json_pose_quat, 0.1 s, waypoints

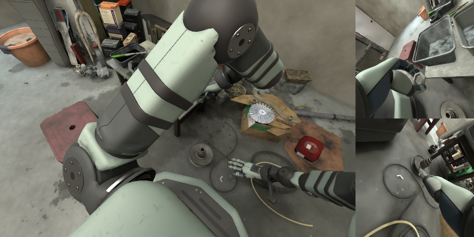R 437 -55 76, 1 -6 -100, -8 100 -6, 23, tips 47 87 63, 22 118 84, 4 128 87, -15 122 81. L 440 252 371, 0 10 -100, 64 -77 -8, 30, tips 13 -17 104, 20 -61 105, 5 -60 105, -8 -36 47. Head 43 56. Camera 105 48 806, 41 38 -83, 68 -73 0
{"right": {"position": [0.437, -0.055, 0.076], "rotation": [0.004, -0.039, 0.999, -0.029], "gripper": 0.023, "thumb": [0.047, 0.087, 0.063], "index": [0.022, 0.118, 0.084], "middle": [0.004, 0.128, 0.087], "ring": [-0.015, 0.122, 0.081]}, "left": {"position": [0.440, 0.252, 0.371], "rotation": [0.046, -0.940, -0.338, -0.018], "gripper": 0.030, "thumb": [0.013, -0.017, 0.104], "index": [0.020, -0.061, 0.105], "middle": [0.005, -0.060, 0.105], "ring": [-0.008, -0.036, 0.047]}, "head": [0.750, 0.978]}

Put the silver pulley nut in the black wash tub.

{"right": {"position": [0.444, -0.080, 0.092], "rotation": [-0.001, -0.035, 0.999, -0.028], "index": [0.023, 0.121, 0.080], "middle": [0.004, 0.129, 0.086], "ring": [-0.015, 0.121, 0.082]}, "left": {"position": [0.456, 0.313, 0.408], "rotation": [0.066, -0.967, -0.243, -0.022], "gripper": 0.015, "thumb": [0.014, -0.025, 0.102], "index": [0.020, -0.057, 0.105], "middle": [0.005, -0.057, 0.104]}, "head": [0.759, 0.977]}
